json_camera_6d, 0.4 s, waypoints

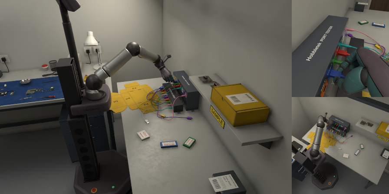R 232 -131 1787, 58 66 48, 13 51 -85, 3, tips 15 35 123, 16 60 125, 7 45 63, -10 43 56, -22 42 50. Base. Camera 1819, -4 -85 -53
{"arm": {"position": [0.232, -0.131, 1.787], "rotation": [0.801, -0.559, -0.213, 0.126, 0.505, -0.854], "gripper": 0.003, "thumb": [0.015, 0.035, 0.123], "index": [0.016, 0.060, 0.125], "middle": [0.007, 0.045, 0.063], "ring": [-0.010, 0.043, 0.056], "little": [-0.022, 0.042, 0.050]}, "base": [0.000, 0.000, 0.000]}

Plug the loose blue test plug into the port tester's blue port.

{"arm": {"position": [0.230, -0.129, 1.787], "rotation": [0.802, -0.557, -0.217, 0.122, 0.508, -0.853], "gripper": 0.006, "thumb": [0.015, 0.031, 0.123], "index": [0.015, 0.063, 0.125], "middle": [0.007, 0.045, 0.062], "ring": [-0.010, 0.043, 0.056], "little": [-0.021, 0.042, 0.050]}, "base": [0.000, 0.000, 0.000]}
